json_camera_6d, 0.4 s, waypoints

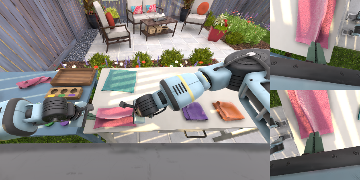R -6 141 526, -25 40 88, -1 -91 41, 3. L -234 153 514, 25 40 88, -1 91 -41, 3. Base. Head 0 52. Camera 1361, 0 -62 -78
{"right": {"position": [-0.006, 0.141, 0.526], "rotation": [-0.969, -0.092, -0.229, -0.010, -0.912, 0.410], "gripper": 0.003}, "left": {"position": [-0.234, 0.153, 0.514], "rotation": [0.969, -0.097, -0.228, -0.005, 0.911, -0.412], "gripper": 0.003}, "base": [0.000, 0.000, 0.000], "head": [-0.001, 0.899]}

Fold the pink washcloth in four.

{"right": {"position": [-0.007, 0.179, 0.535], "rotation": [-0.968, -0.077, -0.241, -0.009, -0.942, 0.335], "gripper": 0.004}, "left": {"position": [-0.233, 0.190, 0.523], "rotation": [0.968, -0.078, -0.237, -0.005, 0.943, -0.333], "gripper": 0.004}, "base": [0.000, 0.000, 0.000], "head": [0.001, 0.898]}
